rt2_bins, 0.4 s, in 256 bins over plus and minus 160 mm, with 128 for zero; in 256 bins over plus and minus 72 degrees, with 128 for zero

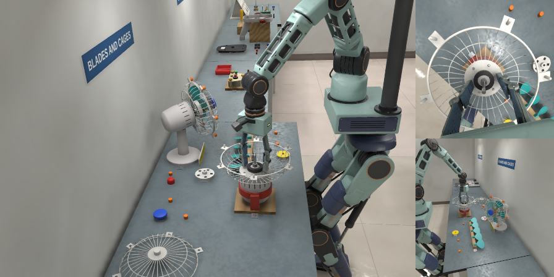R 385 326 159, 1 -1 -100, 88 -47 1, 66. Base. Camera 376 1495 863, 12 -88 -46, -99 -11 -6

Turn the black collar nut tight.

0 128 128 128 128 128 211 133 128 128 128
